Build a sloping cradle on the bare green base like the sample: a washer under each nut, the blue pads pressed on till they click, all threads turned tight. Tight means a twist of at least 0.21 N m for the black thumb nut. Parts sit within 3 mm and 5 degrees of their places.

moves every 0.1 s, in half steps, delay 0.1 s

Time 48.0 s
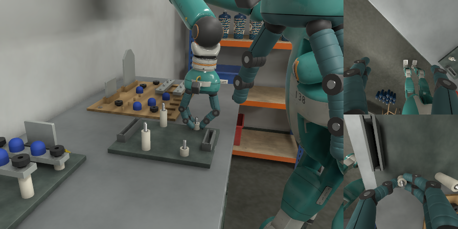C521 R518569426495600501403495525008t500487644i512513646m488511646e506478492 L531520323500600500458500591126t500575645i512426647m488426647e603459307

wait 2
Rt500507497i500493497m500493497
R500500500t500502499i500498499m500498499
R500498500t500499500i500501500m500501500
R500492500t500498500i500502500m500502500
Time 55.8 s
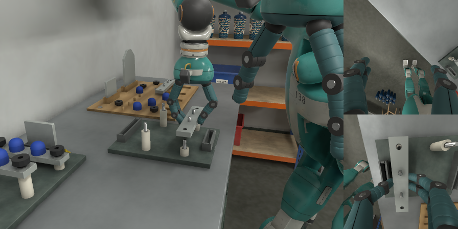C521 R513558409500600500403500525027t500478645i512522646m488522646e506474480 L531520323500600500458500591126t500575645i512426647m488426647e603459307

R501510502501500497500
R500510500501500497500
R502510499
R502510499
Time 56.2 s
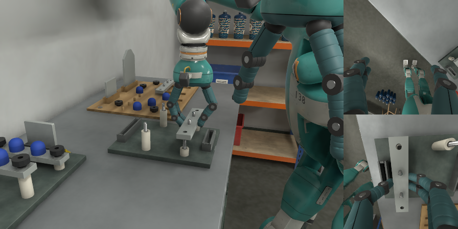C521 R513560409502600500403502525027t500478645i512522646m488522646e505475480 L531520323500600500458500591126t500575645i512426647m488426647e603459306

R501510502
R500510500
R500510500
R500510500
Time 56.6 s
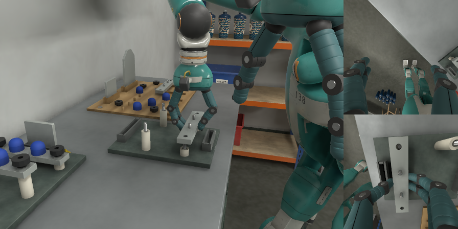C521 R513562409502600500403502525027t500478645i512522646m488522646e505477479 L531520323500600500458500591126t500575645i512426647m488426647e603459306

R500508500
R500508500
R500510500
R500510500
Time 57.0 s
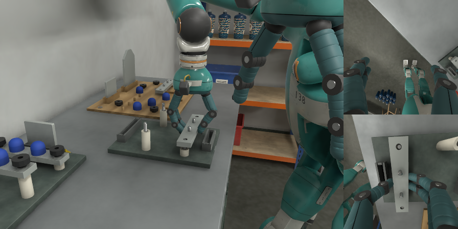C521 R513565409502600500403502525027t500478645i512522646m488522646e505478479 L531520323500600500458500591126t500575645i512426647m488426647e603459306

R500510500
R500510500
R500508500
hold
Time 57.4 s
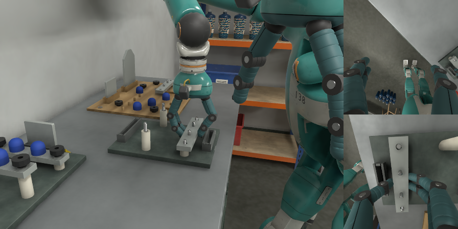C521 R513567409502600500403502525027t500478645i512522646m488522646e504479478 L531520323500600500458500591126t500575645i512426647m488426647e603459306

hold
Rt500512496i500490497m500490497
R500500500t500505499i500496499m500496499
R501498502t500499500i500501500m500501500
R501492502t500498500i500502500m500502500
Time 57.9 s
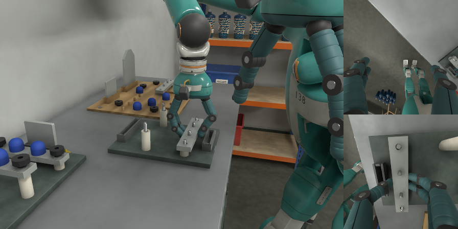C521 R513567409502600500403502525028t500477645i512522646m488522646e504479478 L531520323500600500458500591126t500575645i512426647m488426647e603459306

R500474500t500497500i500503500m500503500e505482502
R499456503500494500500t500496500i500504500m500504500e508472512
R496446524500472500500t500495500i500505500m500505500e511472535
R492446551500448500500e513476563
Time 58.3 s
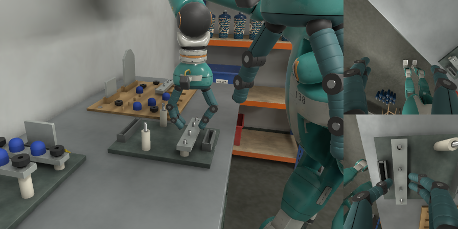C521 R513560410502600500402502520035t500473645i512526646m488525646e505476480 L531520323500600500458500591126t500575645i512426647m488426647e603459307

R486454580499426498500e519484591
R485472604501414497500e525496608
R482484616500408500500e535506619
R482494616500408500500e544508615
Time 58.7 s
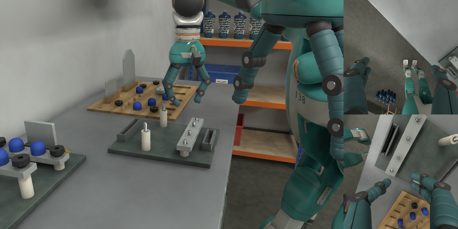C521 R510551430502600500407502464041t500470645i512529646m488529647e510472498 L531520323500600500458500591126t500575645i512426647m488426647e603459306

R483500618502408499500e553508607
R482500616500408500500
R484500611500412500500
R484498611500412500500
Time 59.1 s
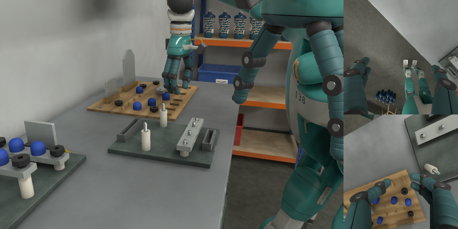C521 R506551455501600500451501413041t500470645i512529646m488529647e521475523 L531520323500600500458500591126t500575645i512426647m488426647e603459306

R483500609500412500500
R483500609502414499500
R484500606502416499500
R484500606499416498500
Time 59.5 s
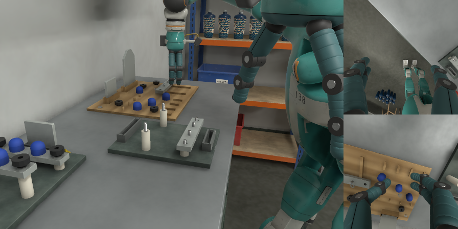C521 R502551480500600501514501401041t500470645i512529646m488529647e538477541 L531520323500600500458500591126t500575645i512426647m488426647e603459306

R485500606499416498500
R484500602500418500500e560510531
R483502605500416500500
R484508602500416500500
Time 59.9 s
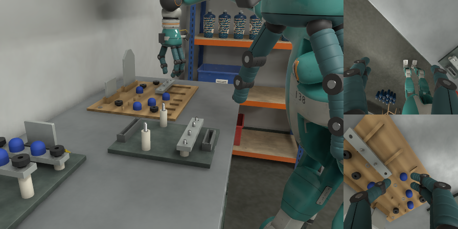C521 R498551503500600500569500428041t500470645i512529646m488529647e554479549 L531520323500600500458500591126t500575645i512426647m488426647e603459306

R485516604500416500500
R487526591500438500500
R489538572502468499500
R492542546503486501500
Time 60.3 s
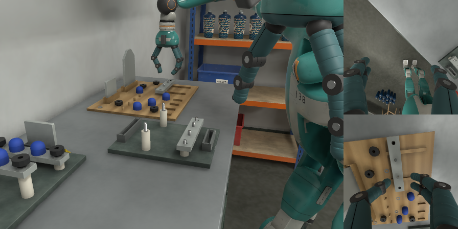C521 R495556524501600499596499471041t500470645i512529646m488529647e562480552 L531520323500600500458500591126t500575645i512426647m488426647e603459307

R495538522
R500524509
hold
hold
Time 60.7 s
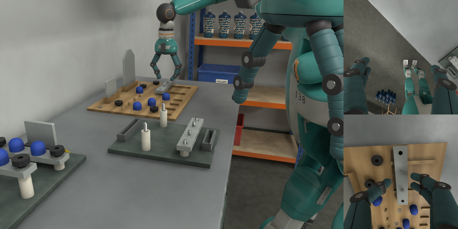C521 R494562529500600500597500475041t500470645i512529646m488529647e561479552 L531520323500600500458500591126t500575645i512426647m488426647e603459307

hold
R500510500t500502500i500499500m500499500e498508501
R501520502t500505499i500496499m500496499
R500526500498502501500t500502500i500499500m500498500
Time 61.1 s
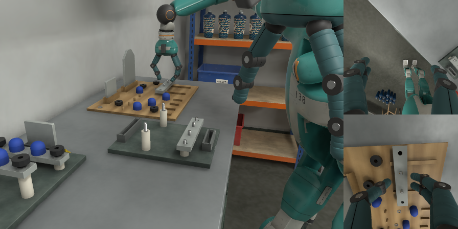C521 R494564529500600500597500474040t500471645i512528646m488528647e561480552 L531520323500600500458500591126t500575645i512426647m488426647e603459307

R502530499t500499500m500499500
R503526501
R500518500t500499500m500501500
hold
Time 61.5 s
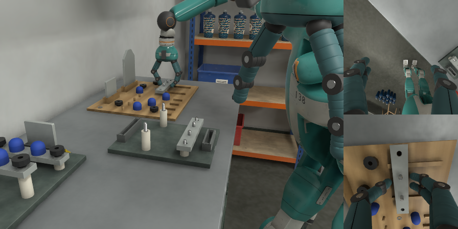C521 R495570529500600500596500474038t500472645i512527646m488527646e560480552 L531520323500600500458500591126t500575645i512426647m488426647e603459306

R500502500
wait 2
Rt500504500i500496500m500496500
hold
Rt500504500i500496500m500496500
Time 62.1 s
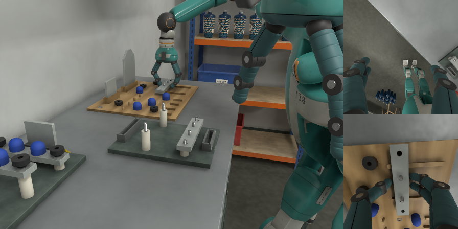C521 R494570529500600500596500474036t500473645i512526646m488526646e559480552 L531520323500600500458500591126t500575645i512426647m488426647e603459306

Rt500504500i500496500m500496500
Rt500501500i500499500m500499500
Rt500509497i500494498m500493498
Rt500517494i500488496m500488496
Rt500521492i500484495m500484495
R500490500
R500470500i500484495m500484495
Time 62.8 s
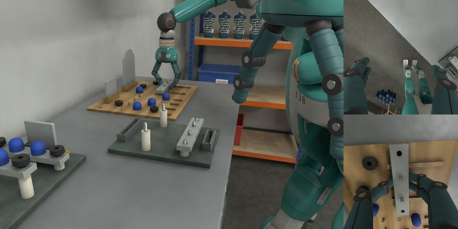C521 R494570529500600500596500474027t500478645i512522646m488522646e559480552 L531520323500600500458500591126t500575645i512426647m488426647e603459306

R499448489m500484495
R498432474
R497430450
R498440419
